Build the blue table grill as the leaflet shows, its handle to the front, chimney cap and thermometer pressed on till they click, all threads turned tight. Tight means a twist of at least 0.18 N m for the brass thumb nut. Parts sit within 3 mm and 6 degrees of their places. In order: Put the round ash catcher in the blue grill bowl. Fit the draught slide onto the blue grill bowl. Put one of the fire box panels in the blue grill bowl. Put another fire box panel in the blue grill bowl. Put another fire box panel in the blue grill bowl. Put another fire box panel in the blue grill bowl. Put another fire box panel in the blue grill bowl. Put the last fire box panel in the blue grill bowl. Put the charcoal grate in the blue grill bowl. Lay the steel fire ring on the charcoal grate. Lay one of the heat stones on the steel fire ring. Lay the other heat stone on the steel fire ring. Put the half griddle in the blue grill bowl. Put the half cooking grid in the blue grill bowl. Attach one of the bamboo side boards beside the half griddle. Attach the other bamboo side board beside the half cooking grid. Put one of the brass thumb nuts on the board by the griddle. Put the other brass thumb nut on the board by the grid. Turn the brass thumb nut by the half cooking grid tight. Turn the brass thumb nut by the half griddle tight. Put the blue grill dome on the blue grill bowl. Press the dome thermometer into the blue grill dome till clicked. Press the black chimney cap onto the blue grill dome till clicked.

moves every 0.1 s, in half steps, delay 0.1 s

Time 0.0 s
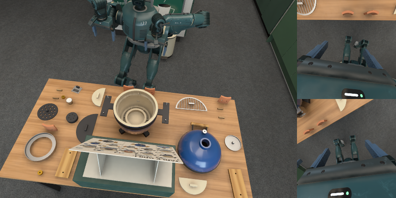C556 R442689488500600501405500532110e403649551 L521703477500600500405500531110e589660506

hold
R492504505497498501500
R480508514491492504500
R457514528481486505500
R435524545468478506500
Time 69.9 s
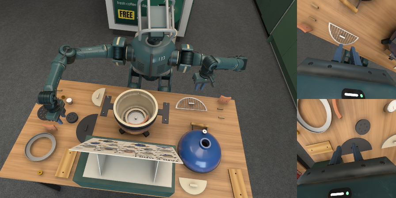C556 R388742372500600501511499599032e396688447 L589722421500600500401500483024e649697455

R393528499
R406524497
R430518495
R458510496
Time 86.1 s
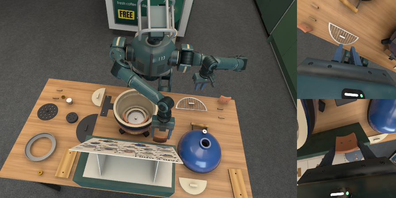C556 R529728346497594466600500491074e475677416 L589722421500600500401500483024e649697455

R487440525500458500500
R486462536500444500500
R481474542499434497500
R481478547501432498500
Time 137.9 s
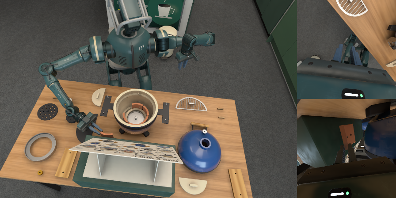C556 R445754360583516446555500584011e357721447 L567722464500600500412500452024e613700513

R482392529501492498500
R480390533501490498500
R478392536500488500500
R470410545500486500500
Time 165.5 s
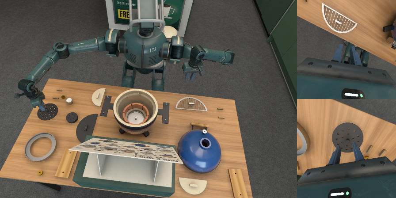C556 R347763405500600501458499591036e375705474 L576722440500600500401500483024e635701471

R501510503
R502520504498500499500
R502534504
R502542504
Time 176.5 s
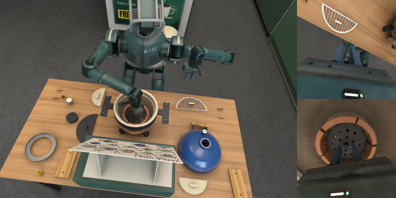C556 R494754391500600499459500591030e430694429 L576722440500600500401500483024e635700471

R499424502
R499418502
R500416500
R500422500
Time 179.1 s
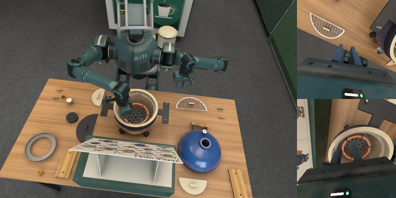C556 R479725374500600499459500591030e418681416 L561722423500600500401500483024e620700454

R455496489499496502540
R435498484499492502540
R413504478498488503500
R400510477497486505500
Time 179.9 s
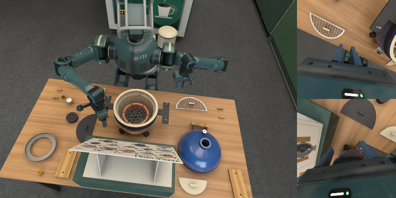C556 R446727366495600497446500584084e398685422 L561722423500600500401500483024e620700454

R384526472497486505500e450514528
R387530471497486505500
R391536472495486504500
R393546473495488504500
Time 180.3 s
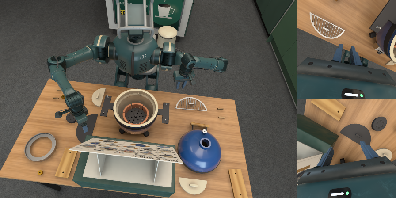C556 R420733360493600494437500578084e386689428 L561722423500600500401500483024e620700454

R390550473497488505500
R393552473497486505500
R393554473495486504500
R394552474495486504500
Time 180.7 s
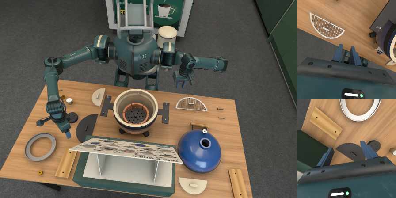C556 R396744354491599490430500571084e380696431 L561722423500600500401500483024e620700454

R394552474495486504500
R395552472495488504500
R402548473495488504500
R411542477495488504500
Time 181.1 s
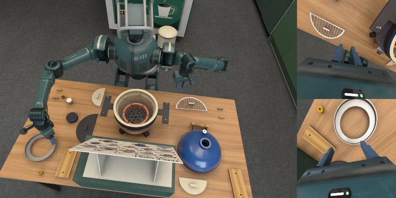C556 R369757348489598486422500563084e379704430 L561722423500600500401500483024e620700454

R434532481496492502500
R461520488496494502500
R484508492
hold
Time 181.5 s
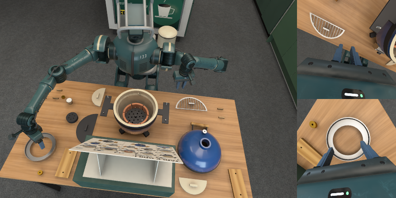C556 R356763345488598483418500558084e382708427 L561722423500600500401500483024e620700454

R501500498
hold
hold
R500510500
R501522498
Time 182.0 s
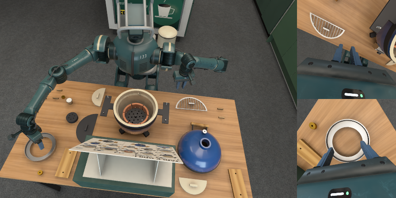C556 R356763345488598483418500558084e382708427 L561722423500600500401500483024e620700454

R501538498
R501548498
R501548498
R501544498
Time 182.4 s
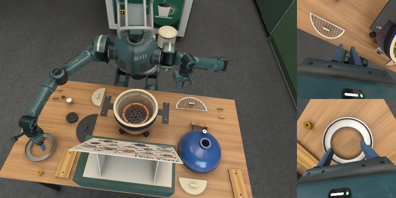C556 R356771345488598483418500558084e383711426 L561722423500600500401500483024e620700454

R500532500
R500520500500500500523
R500510500
hold
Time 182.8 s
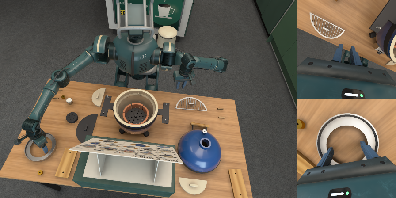C556 R357778345488598483418500558088e384715425 L561722423500600500401500483024e620700454

hold
hold
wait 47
R500494500
R500488500
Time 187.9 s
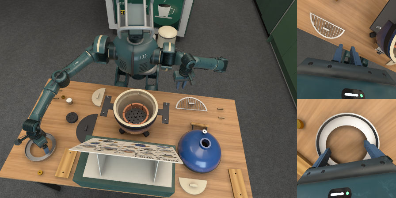C556 R356778345488598483418500558103e384715425 L561722423500600500401500483024e620700454

R502474501
R507462504
R521450508
R541440513
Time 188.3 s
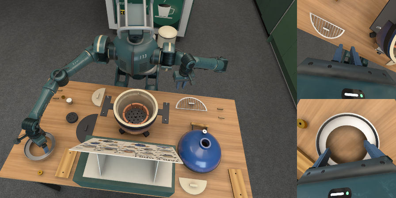C556 R357774345488598483418500558103e383713427 L561722423500600500401500483024e620700454

R564432522e465452535
R581430528e469454535
R589432530
R594430531
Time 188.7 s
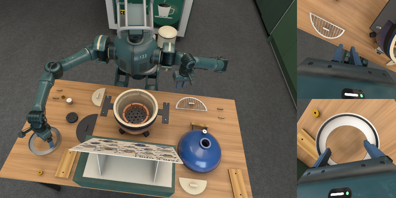C556 R370761349488598483418500558103e376704434 L561722423500600500401500483024e620700454

R593430532
R595428532
R594428531
R594430531
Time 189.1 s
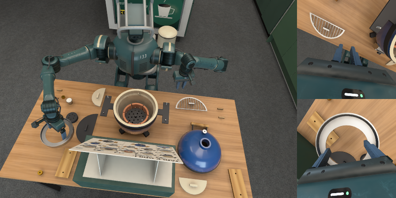C556 R390746356488598483419500558103e374697437 L561722423500600500401500483024e620700454

R595434532
R595442532e524462487
R600450532
R603458534
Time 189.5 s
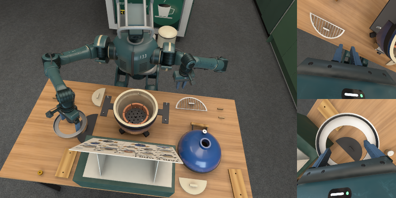C556 R413731363488598483419500558103e379688434 L561722423500600500401500483024e620700454

R605464535
R608470535
R603476534
R599484534
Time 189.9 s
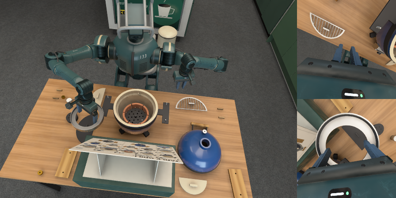C556 R434725370488598483419500558103e386684430 L561722423500600500401500483024e620700454

R597490533e550476479
R594494531
R589496530
R589498530
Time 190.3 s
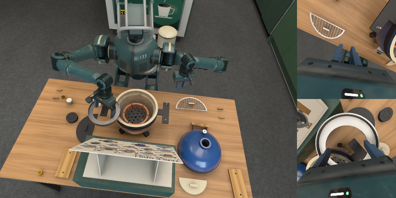C556 R455723377488598482419500558103e398679424 L561722423500600500401500483024e620700454

R583498529
R583498529
R584498527
R582502526
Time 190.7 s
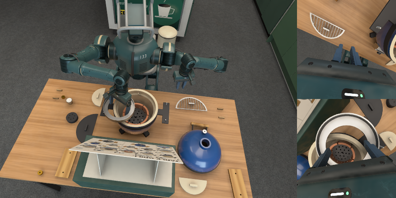C556 R474723383488598482419500558103e411677420 L561722423500600500401500483024e620700454

R573514526
R564528522
R545552515e537512489
R525572508
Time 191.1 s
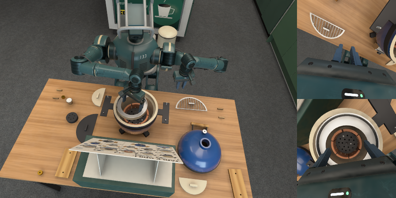C556 R492728389488598482419501558103e426678416 L561722423500600500401500483024e620700454

R510576503
R503566502
R500546500
R500526500
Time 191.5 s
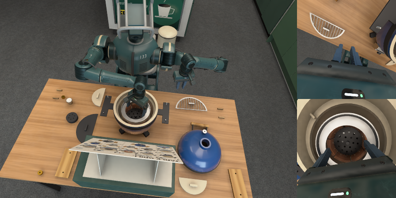C556 R494744390488598482418501558103e427684413 L561722423500600500401500483024e620700454

R499510502
hold
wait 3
R500498500
R500500500
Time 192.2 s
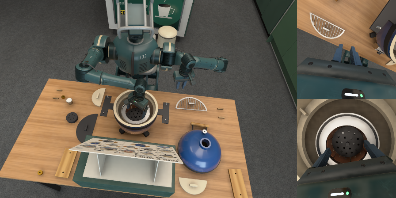C556 R494746390488598482418501558103e427685413 L561722423500600500401500483024e620700454

R500504500
R502506501
R502506501
R499504502
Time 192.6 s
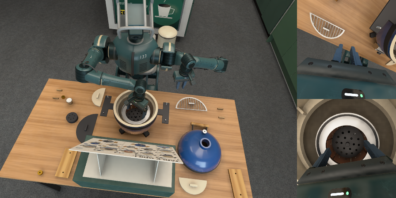C556 R494748390488598482418501558103e427686413 L561722423500600500401500483024e620700454

R499506502
R500506500
R500506500
R500506500
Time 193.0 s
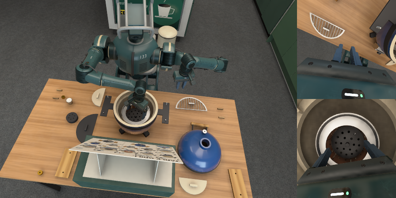C556 R494750390488598482418501558103e427686413 L561722423500600500401500483024e620700454

R500506500
R500506500
R499504502
hold
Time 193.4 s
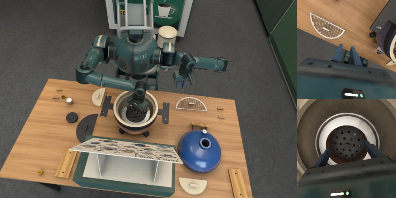C556 R494751390488598482418501558103e427687412 L561722423500600500401500483024e620700454

R502502501
hold
hold
R500502500500500500490
R500502500500500500490
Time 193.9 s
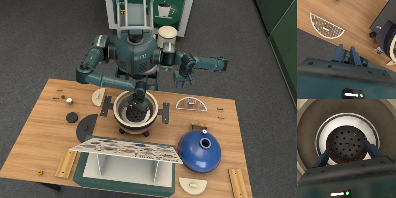C556 R494751390488598482418501558103e427687412 L561722423500600500401500483024e620700454

R500500500500500500489
hold
hold
hold
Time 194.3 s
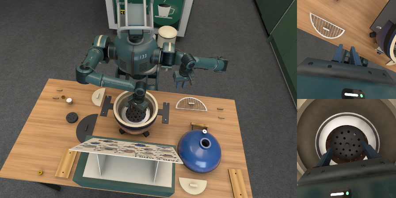C556 R494752390488598482418501558087e427687412 L561722423500600500401500483024e620700454

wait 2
R500492500
R500484500
R500470500
R496456502499502502500
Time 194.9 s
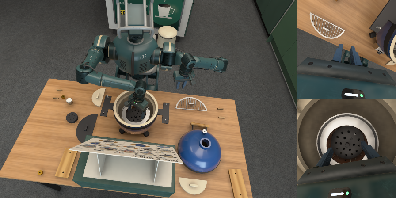C556 R494750390488598482418501558087e427686413 L561722423500600500401500483024e620700454

R489442507499510502500
R480432514499522502500
R465426523499538502500
R450424533499550502460
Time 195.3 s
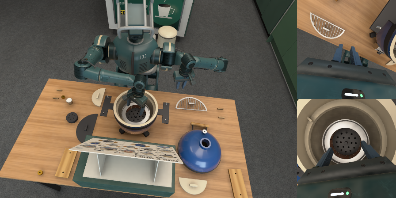C556 R492738391486597482424500564087e426680415 L561722423500600500401500483024e620700454

R443440536498556503460e466454529
R442460538498560503460
R441480539498560503460
R441494539500560504500
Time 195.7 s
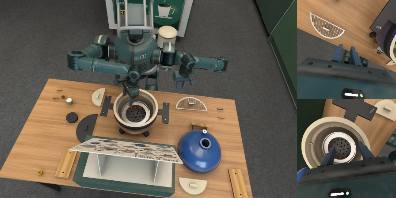C556 R479724400477597489461501592061e416670422 L561722423500600500401500483024e620700454

R441500539500562504500
R443502540501562503500
R439502543501564503500e452486529
R439502543502566504500
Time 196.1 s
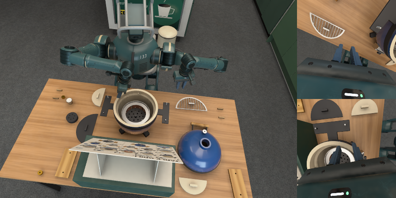C556 R467723408473596500502501600034e409668425 L561722423500600500401500483024e620700454

R438510544502568504500
R440524545502568504500
R440540545502568504500
R440556545502570504500e435518533
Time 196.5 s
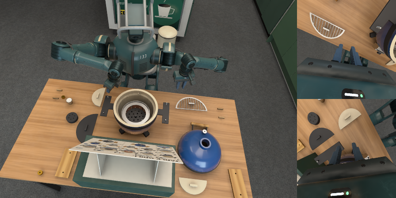C556 R454726418474595515551501586034e397667432 L561722423500600500401500483024e620700454

R441568544503570502500e433526537
R441576544506570501500e429538541
R440578541504570500500
R442576542503570502500
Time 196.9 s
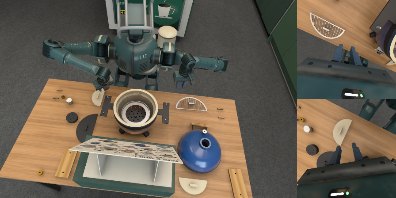C556 R440740428484594529588500548034e381674441 L561722423500600500401500483024e620700454

R448568539503562502500
R454562533504556500500
R467546524503542499500e455556552
R479528515500524500500e472544535
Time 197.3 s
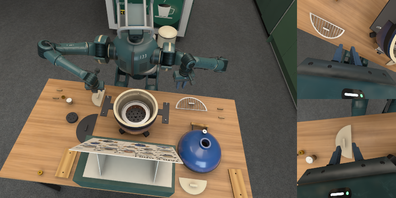C556 R429756437500593537600500501034e366686454 L561722423500600500401500483024e620700454

R490512505500512500500
R497502501
hold
hold
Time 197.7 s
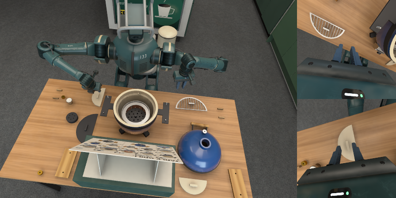C556 R426760439505593537599500489034e362692459 L561722423500600500401500483024e620700454

hold
R498510499
R498522499500498500500
R500536500
R501546498502498501500e501524482
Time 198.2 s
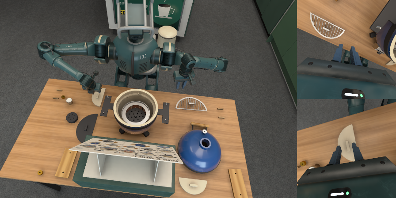C556 R426763439504593537599500489034e362694458 L561722423500600500401500483024e620700454

R501548498e501526482
R501542498e501520487
R500530500
R500520500
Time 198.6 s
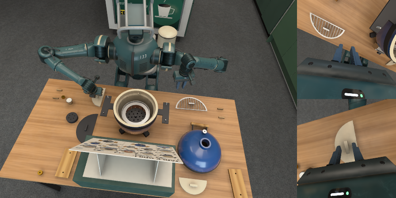C556 R426772439503592538600500490034e363698455 L561722423500600500401500483024e620700454

hold
hold
R500500500498500499466
hold
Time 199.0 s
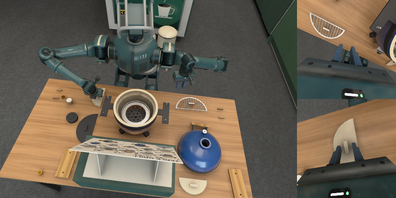C556 R426775439503593538600500490034e363699454 L561722423500600500401500483024e620700454

hold
hold
hold
hold
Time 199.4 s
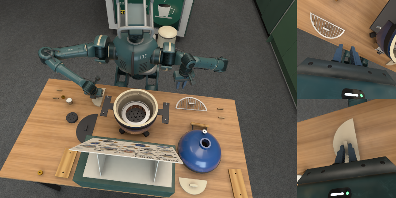C556 R426775439504593537600500490012e362699455 L561722423500600500401500483024e620700454

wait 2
R500494500
R500488500
R501476498
R501462498
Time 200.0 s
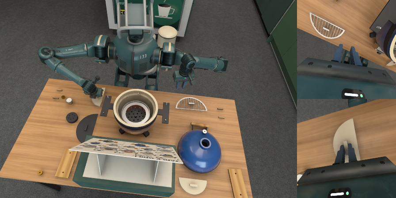C556 R426773439504593537600500490011e362699455 L561722423500600500401500483024e620700454

R508442495
R515426490
R522410483e516458489
R527396479502500501500e521446485
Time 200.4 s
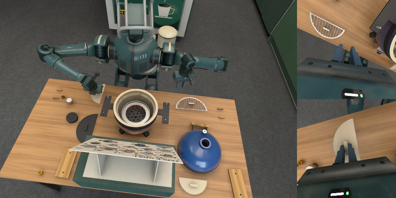C556 R429757437504593537600500490011e364692455 L561722423500600500401500483024e620700454

R530390478e527444482
R531390476e530446481
R535398472e535448477
R543408468
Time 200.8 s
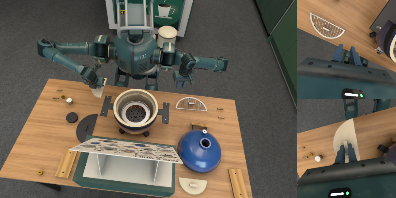C556 R436733431504593537600500490011e370680451 L561722423500600500401500483024e620700454

R555426459
R565448450
R572470443
R576484441
